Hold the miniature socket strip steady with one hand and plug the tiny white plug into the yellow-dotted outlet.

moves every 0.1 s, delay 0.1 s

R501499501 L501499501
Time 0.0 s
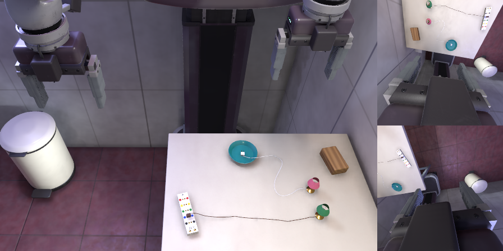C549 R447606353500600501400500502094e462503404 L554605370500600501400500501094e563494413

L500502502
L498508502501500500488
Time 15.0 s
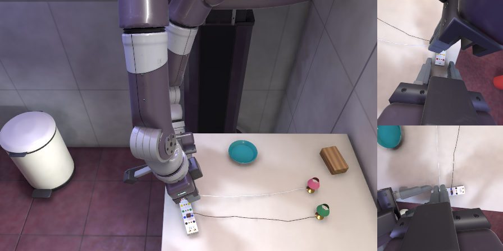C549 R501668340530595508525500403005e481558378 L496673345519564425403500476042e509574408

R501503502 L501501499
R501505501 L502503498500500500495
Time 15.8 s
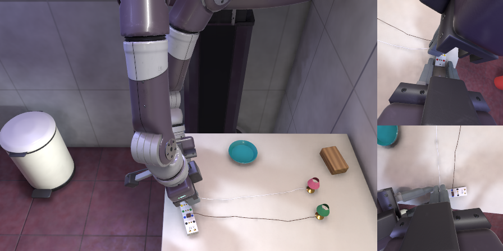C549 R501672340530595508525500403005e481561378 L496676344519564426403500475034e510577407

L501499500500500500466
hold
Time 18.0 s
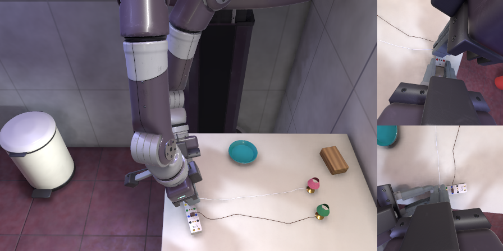C549 R501672340530595508524500403005e481561378 L498676344519564426403500475024e510576407

R501501501
R501501501
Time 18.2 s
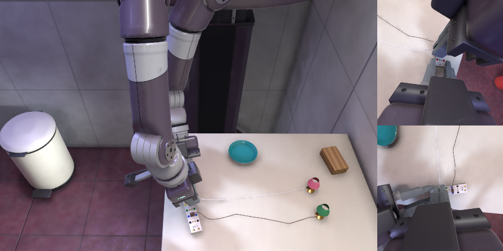C549 R501672340530595507524500403005e481562378 L498676344519564426403500475024e510576407

R501502501
R501502501
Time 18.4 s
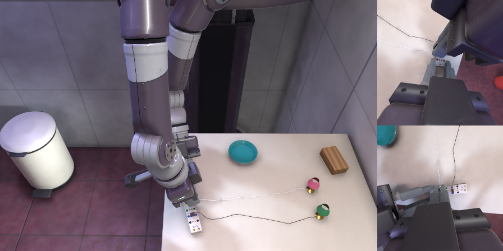C549 R501673340530595507524500403005e481562378 L498676344519564426403500475024e510576407

R500502501
R501503501
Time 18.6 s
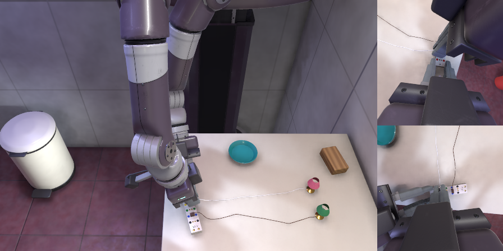C549 R501673340530595508524500403005e481563378 L498676344519564426403500475024e510576407

R501504501
R501504501
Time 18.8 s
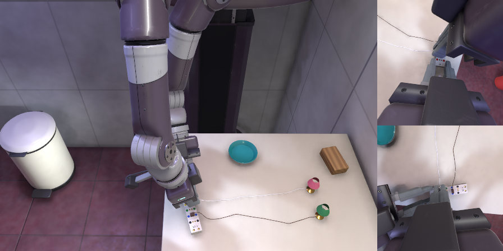C549 R501673340530595508524500403005e481563378 L498676344519564426403500475024e510576407

R501504501
R501503501
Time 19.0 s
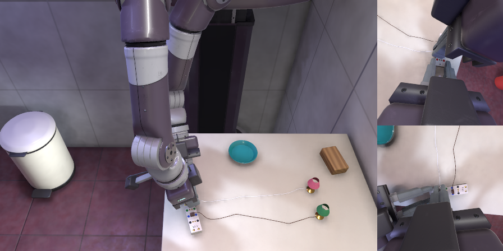C549 R501674340530595508524500403005e481564378 L498676344519564426403500475024e510576407

R501504501
R501505501
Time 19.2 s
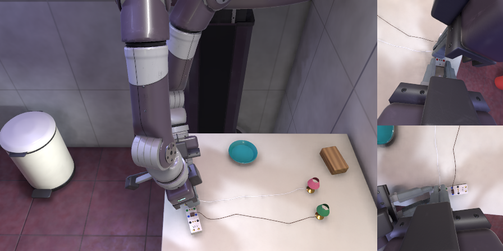C549 R501674340530595508524500403005e481564378 L498676344519564426403500475024e510576407

R501499501
hold
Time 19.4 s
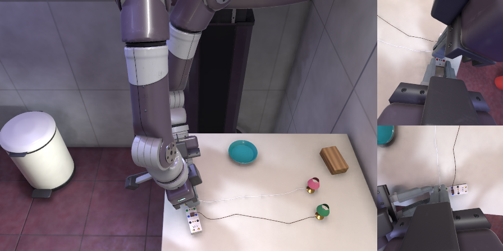C549 R501674340530595507524500403005e481564378 L498676344519564426403500475024e510576407

hold
hold
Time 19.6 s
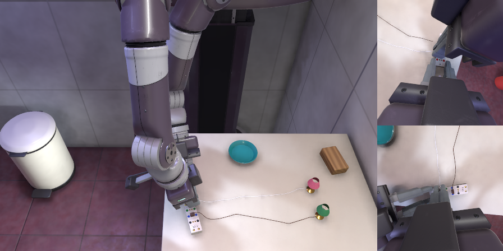C549 R501674340530595508524500403005e481564378 L498676344519564426403500475024e510576407

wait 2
R500499501500500500510 L501499500500500500516
R500499501500500500508
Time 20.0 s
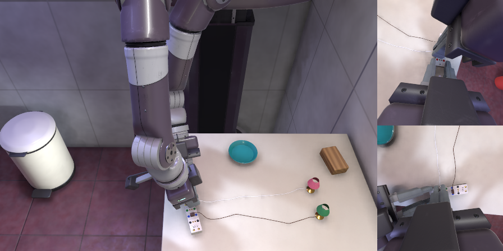C549 R501674340530595508524500403006e481564378 L498676344519564426403500475024e510576407

L502500501
hold
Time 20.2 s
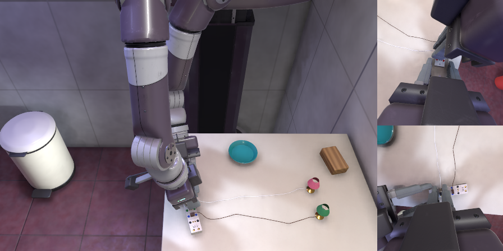C549 R501674340530595507524500403013e481564378 L498676344519564426403500475040e510576407

L501499501
R501497501 L501497503
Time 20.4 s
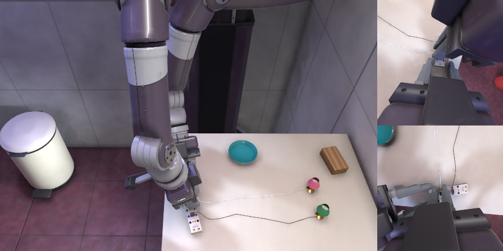C549 R501674340530595507524500403013e481564378 L498676344519564426403500475040e510576407

R501492501 L500493506500500500505
R501486501 L498488510
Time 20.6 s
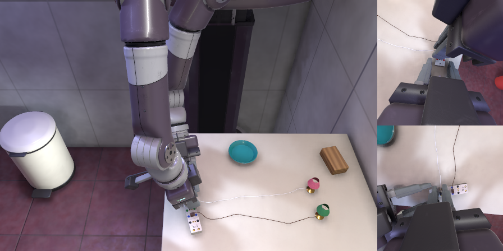C549 R501674340530595508524500403013e481564378 L498675345519564426403500475040e510575407

R501479502500500500513 L498482515
R501470502 L497474518
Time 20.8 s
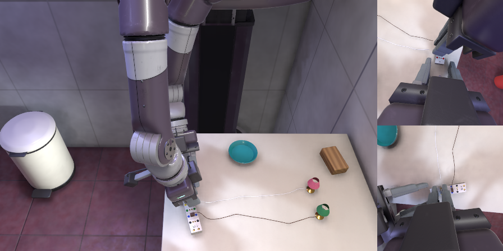C549 R501670340530595507524500403013e481561378 L498672348519564426403500476045e509572408

R501471501 L497475516
R501485501 L499486508
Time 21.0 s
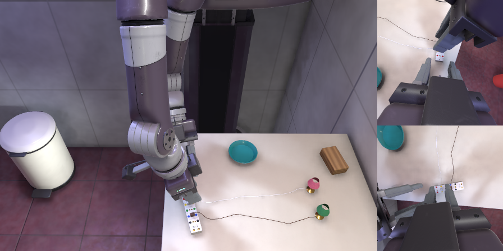C549 R501663340530595507524500403026e481555379 L497666351519564425403500476045e507566410

Le502499502
R501494500500500500514 L500495503
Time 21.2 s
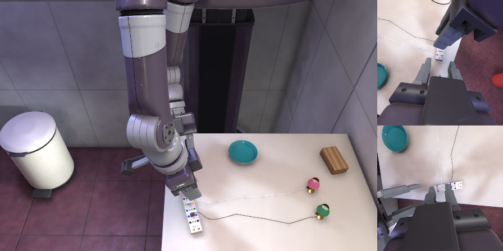C549 R501661340530595507524500403026e481552379 L496664353519564426403500476045e506563411

R501481501e500495502 L499483510e502485509
R501474502e499495506 L498476514e502479511
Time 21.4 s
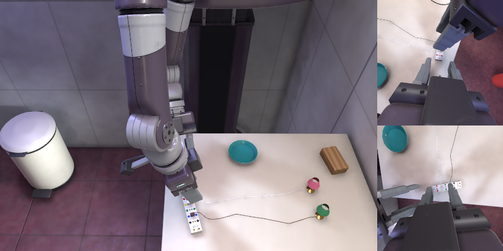C549 R501660340530595507524500403040e481551379 L496663353519564426403501476045e506562412

R501477502e499495506 L498480512e501483509
R501486502 L500488508e501491505
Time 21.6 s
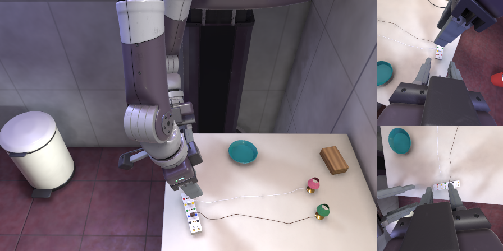C549 R501654340531595507524500403040e481548382 L495658356519564426403500476045e507557414

R501494501
L500498500
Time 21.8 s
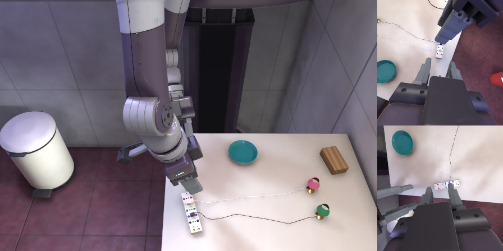C549 R501652340530595507524500403040e481546383 L495656358519564426403500476045e507555416

hold
hold
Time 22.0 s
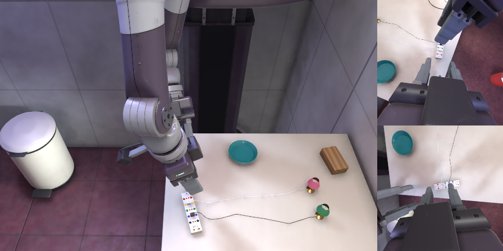C549 R501652340530595507524500403040e481546383 L495656357519564426403500475045e507555416

hold
hold
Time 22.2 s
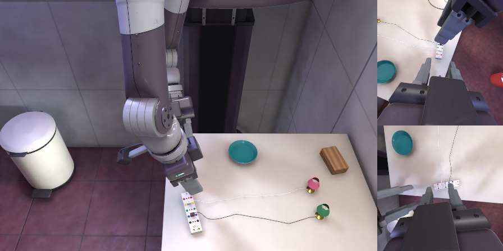C549 R501652340530595507524500403040e481545383 L495656357519564426403501475045e507555416

hold
hold
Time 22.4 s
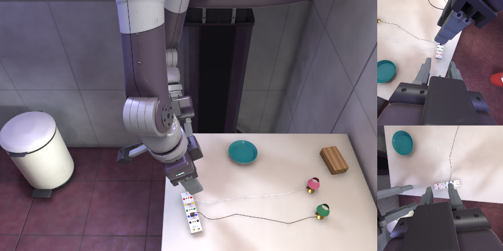C549 R501652340530595507524500403040e481545383 L495656357519564426403501475045e507555416

hold
hold
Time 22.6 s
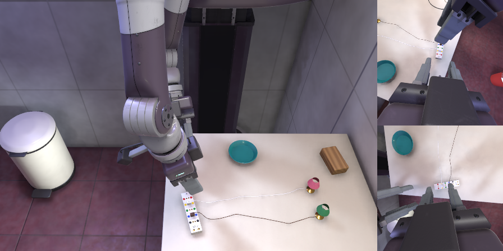C549 R501652340530595507524500403040e481545383 L495656357519564426403501475045e507555416

hold
hold
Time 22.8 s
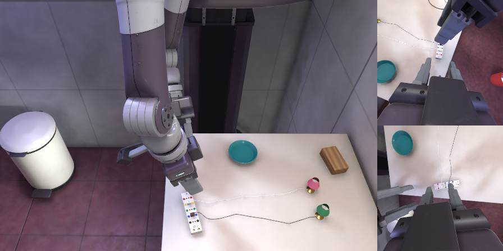C549 R501652340530595507524500403040e481545383 L495656357519564426403501475045e507555416

hold
hold
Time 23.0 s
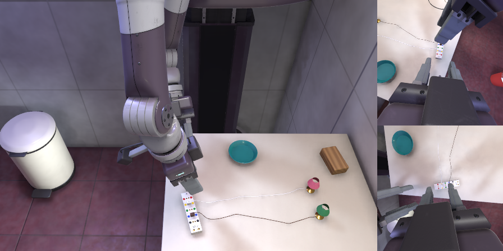C549 R501652340530595507524500403040e481545383 L495656357519564426403501475045e507555416

done
